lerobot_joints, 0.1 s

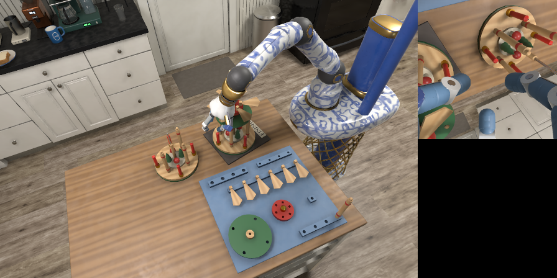R joints 4 36 35 65 -41 74 72, 659 89 282, 33 -21 -92, 69 -62 39, 40, tips 0 -28 147, 25 14 147, -24 14 147. Torso joints 571. Base. Camera 849 709 1033, -16 -59 -79, -93 36 -8
{"j1.pos": 4.5, "j2.pos": 35.8, "j3.pos": 35.5, "j4.pos": 64.9, "j5.pos": -40.7, "j6.pos": 74.1, "j7.pos": 72.4, "grip.pos": 28, "thumb_x.pos": 0.0, "thumb_y.pos": -27.7, "thumb_z.pos": 146.6, "index_x.pos": 24.7, "index_y.pos": 14.2, "index_z.pos": 147.0, "middle_x.pos": -24.4, "middle_y.pos": 13.7, "middle_z.pos": 146.9, "t1.pos": 571.3, "forward.pos": 0.0, "left.pos": 0.0, "turn_left.pos": 0.0}

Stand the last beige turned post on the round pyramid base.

{"j1.pos": 0.8, "j2.pos": 33.0, "j3.pos": 36.0, "j4.pos": 68.5, "j5.pos": -37.6, "j6.pos": 76.3, "j7.pos": 79.2, "grip.pos": 28, "thumb_x.pos": 0.0, "thumb_y.pos": -27.5, "thumb_z.pos": 146.5, "index_x.pos": 25.1, "index_y.pos": 14.3, "index_z.pos": 147.1, "middle_x.pos": -24.3, "middle_y.pos": 13.7, "middle_z.pos": 146.9, "t1.pos": 571.3, "forward.pos": 0.1, "left.pos": 0.0, "turn_left.pos": 0.0}
